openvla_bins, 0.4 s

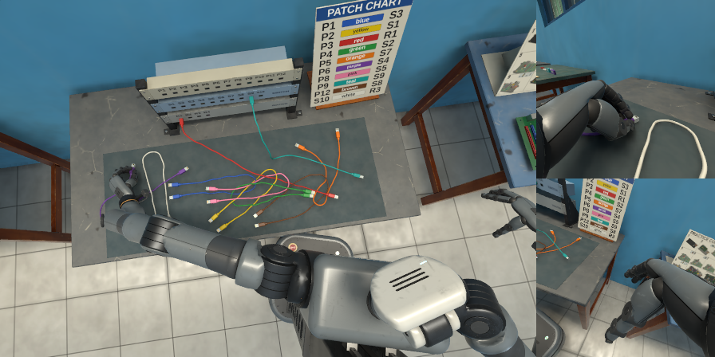R 681 109 968, -30 24 92, -6 -97 23, 96, tips 17 -13 122, 29 106 123, 6 107 125, -18 107 121. L -520 -27 1211, 8 -52 85, 86 46 21, 3, tips 19 -37 123, 24 -54 123, 6 -58 125, -14 -43 57. Base. Camera 1196, 0 -21 -98

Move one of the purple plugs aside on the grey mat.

128 128 128 128 128 128 255 128 128 128 128 128 128 128 128 128 128 128 128 127 128 130 128 128 128 0 127 128 128 128 127 129 128 128 128 128 128 128 128 128 128
